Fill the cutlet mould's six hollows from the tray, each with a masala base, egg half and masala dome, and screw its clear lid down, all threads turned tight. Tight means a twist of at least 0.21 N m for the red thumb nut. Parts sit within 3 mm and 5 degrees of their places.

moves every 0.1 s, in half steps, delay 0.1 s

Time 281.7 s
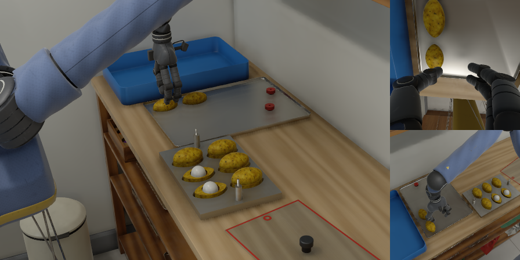C528 R463721727500600499539499408055t500460677i515538678m485538678e496595633

R488518550
R491514527
R496508510
R499502503
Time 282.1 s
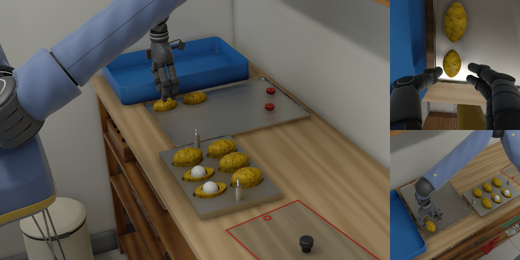C528 R461725736500600499539499408055t500460677i515538678m485538678e494598640

hold
hold
R496498501
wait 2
R498508501
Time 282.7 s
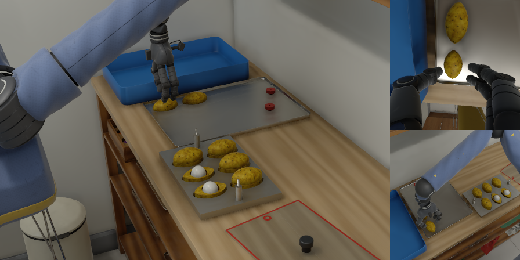C528 R461725737500600500539500408055t500460677i515538678m485538678e494599640

R498518501500498500500
R498526501
R498528501
R499524496
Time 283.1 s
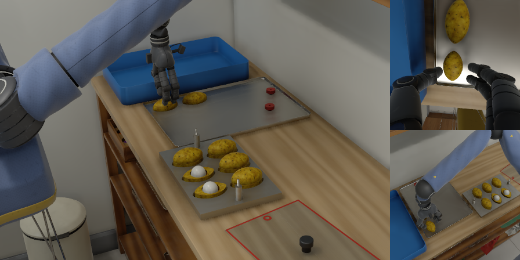C528 R461729737500600500540500408055t500460677i515538678m485538678e495601641

R500514494
R503504490
R504500488
R504500488
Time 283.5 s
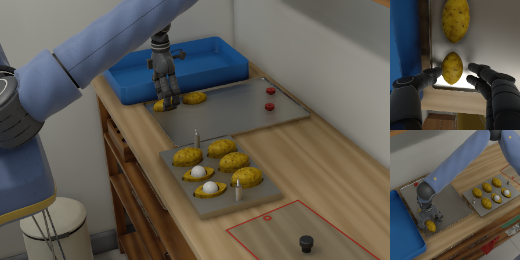C528 R462733735500600500540500408056t500460677i515538678m485538678e497603640

R502500488
hold
R499498498
R498498501
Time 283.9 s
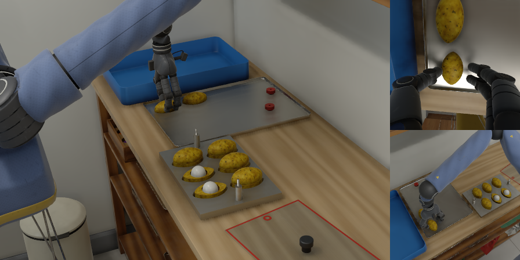C528 R463733733500600500540500408056t500460677i515538678m485538678e498603639

hold
hold
R496502506
R495508509
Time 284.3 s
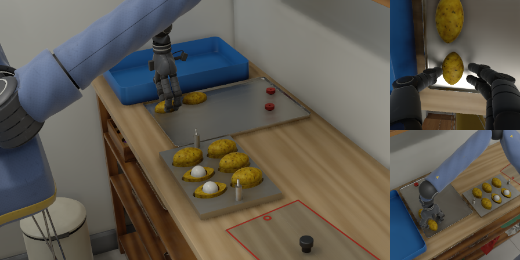C528 R463733733500600500540500408056t500460677i515538678m485538678e498603639

R495512509
R496510506500502500500
R497504503
hold
